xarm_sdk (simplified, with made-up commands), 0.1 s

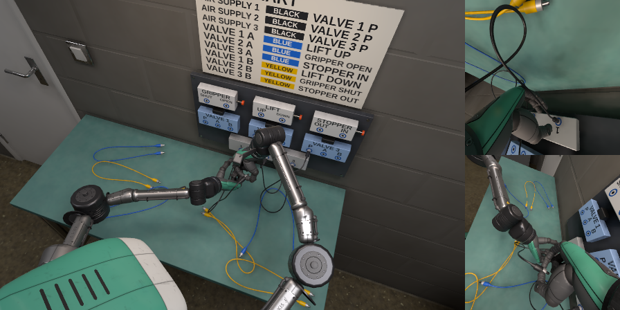R 571 -111 230, -25 -21 -94, 44 84 -31, 1, tips 18 35 106, 19 57 107, 6 45 63, -10 43 56, -22 42 51. L 677 -31 124, 100 -1 0, 0 59 81, 29, tips 15 -25 125, 24 -69 126, 6 -69 125, -10 -41 64, -21 -40 58. Base. Camera 39 -258 1104, 56 20 -80, 33 -94 -1
right.set_servo_cartesian([571.2, -110.8, 230.3, -162.0, -6.8, 150.0])
right.set_gripper_position(9)
right.move_thumb(18.4, 34.9, 105.7)
right.move_index(18.7, 57.0, 106.9)
right.move_middle(6.3, 44.9, 62.8)
right.move_ring(-10.5, 42.6, 55.7)
right.move_little(-22.0, 41.9, 51.2)
left.set_servo_cartesian([676.7, -31.5, 123.9, 89.8, 35.8, 89.3])
left.set_gripper_position(258)
left.move_thumb(14.9, -24.8, 124.7)
left.move_index(23.9, -68.8, 125.6)
left.move_middle(5.9, -69.2, 125.3)
left.move_ring(-9.8, -41.1, 63.6)
left.move_little(-21.4, -39.6, 58.1)
base.move(0.0, 0.0, 0.0)

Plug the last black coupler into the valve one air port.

right.set_servo_cartesian([574.7, -102.5, 226.1, -162.4, -6.6, 150.0])
right.set_gripper_position(0)
right.move_thumb(18.5, 43.1, 101.9)
right.move_index(20.3, 49.9, 103.5)
right.move_middle(6.3, 44.9, 62.7)
right.move_ring(-10.7, 42.8, 55.4)
right.move_little(-21.4, 41.4, 51.6)
left.set_servo_cartesian([639.0, -32.7, 138.1, 89.9, 35.8, 86.3])
left.set_gripper_position(264)
left.move_thumb(14.8, -25.0, 124.4)
left.move_index(23.9, -69.2, 125.5)
left.move_middle(6.7, -69.6, 125.5)
left.move_ring(-9.8, -41.0, 65.0)
left.move_little(-21.1, -39.6, 58.9)
